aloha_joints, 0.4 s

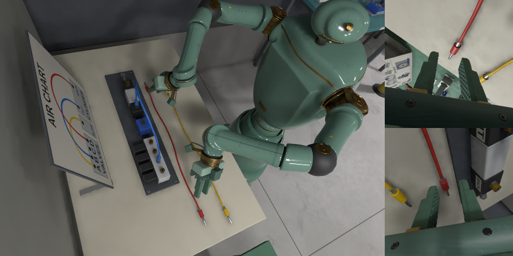R joints 112 16 -115 76 -137 101 -55, 648 -182 71, 34 -44 -83, 93 1 37, 29. L joints 113 27 -114 79 -144 104 -57, 650 282 83, 31 51 -80, -91 -9 -41, 30. Torso joints 253. Base. Camera 899 412 875, -35 -40 -85, -90 41 18
[1.969, 0.479, -1.998, 1.383, -2.507, 1.816, -0.989, 0.27, 1.962, 0.272, -2.012, 1.320, -2.395, 1.769, -0.961, 0.26, 0.253, 0.000, 0.000, 0.000]

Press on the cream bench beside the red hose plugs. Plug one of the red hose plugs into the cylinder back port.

[1.926, 0.275, -2.122, 1.011, -2.380, 1.910, -1.375, 0.27, 1.931, 0.091, -2.149, 0.983, -2.281, 1.887, -1.343, 0.26, 0.253, 0.000, 0.000, 0.000]
